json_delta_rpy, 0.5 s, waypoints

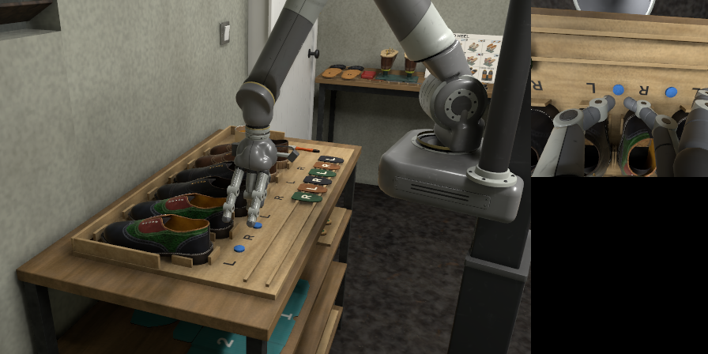R 462 155 84, 0 0 -100, -20 98 0, 14, tips 0 -20 176, 30 124 158, 0 17 178, -30 125 157. Base. Camera -135 1151 641, 46 -80 -39, -86 -50 2

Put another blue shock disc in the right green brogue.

{"arm": {"position": {"x": -0.9, "y": 0.4, "z": -42.2}, "thumb": {"thumb_x": 0.0, "thumb_y": 0.5, "thumb_z": -0.2}, "index": {"index_x": 0.0, "index_y": 0.7, "index_z": -0.5}, "middle": {"middle_x": 0.0, "middle_y": -0.4, "middle_z": -0.1}, "ring": {"ring_x": 0.0, "ring_y": -0.4, "ring_z": 0.5}}, "base": {"forward": -0.1, "left": 0.0, "turn_left": 0.0}}
